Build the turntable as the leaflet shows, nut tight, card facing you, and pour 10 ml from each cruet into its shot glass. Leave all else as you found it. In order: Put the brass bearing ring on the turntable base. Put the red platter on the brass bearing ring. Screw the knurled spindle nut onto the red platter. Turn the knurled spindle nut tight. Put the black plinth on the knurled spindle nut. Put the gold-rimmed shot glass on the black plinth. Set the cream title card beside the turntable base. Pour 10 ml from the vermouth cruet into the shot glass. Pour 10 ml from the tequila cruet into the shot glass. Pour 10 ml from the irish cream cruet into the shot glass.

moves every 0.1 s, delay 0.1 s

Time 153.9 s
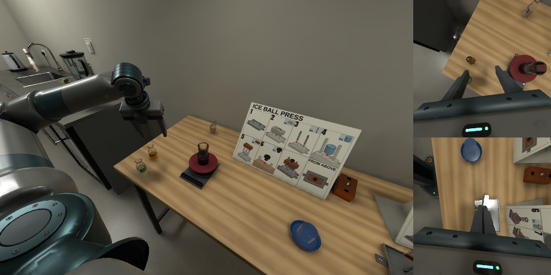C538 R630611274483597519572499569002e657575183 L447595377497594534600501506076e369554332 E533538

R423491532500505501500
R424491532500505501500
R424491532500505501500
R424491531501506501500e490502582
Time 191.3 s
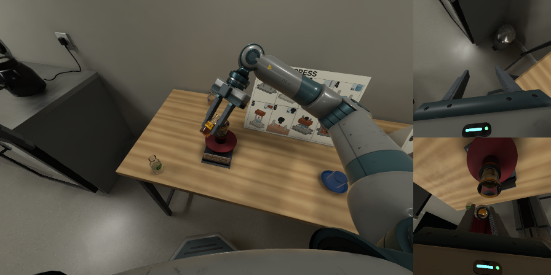C551 R501604344458584465569504427039e603576337 L363591309476594525572500569076e334549224 E493550

R468513503525474492500
R463514503524471496500
R461515503523469498500
R460515503522468499500
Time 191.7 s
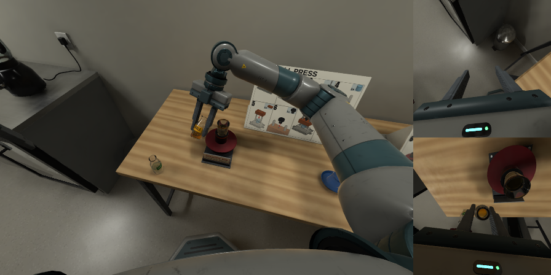C551 R492608345472593477586513450039e591573342 L363591309476594524572500569076e334549224 E493550

R460515504522468498500
R459514504522469498500
R459514504523469498500
R458514504522469499500
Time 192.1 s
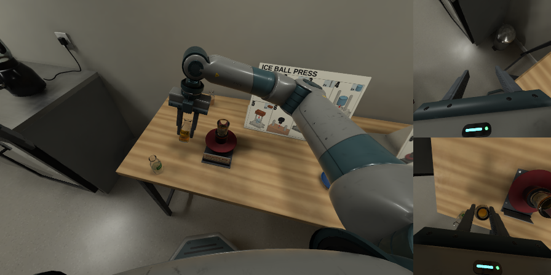C551 R478613346481598492598518488039e575571346 L363591309476594525572500569076e334549224 E493550

R458514504522468499500
R458513504522468499500
R457513504522468499500
R457513504522469499500
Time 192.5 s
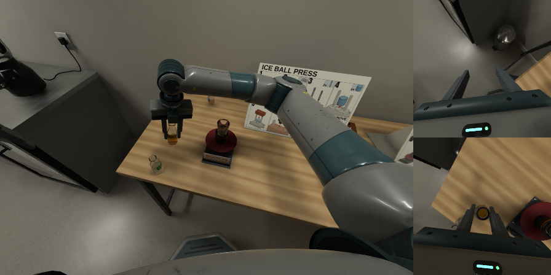C551 R463619348482598511594513532039e558568348 L363591309476594525572500569076e334549224 E493550

R459516503521470499500
R463520503519473499500
R475526502513481499500
R487531501507490500500
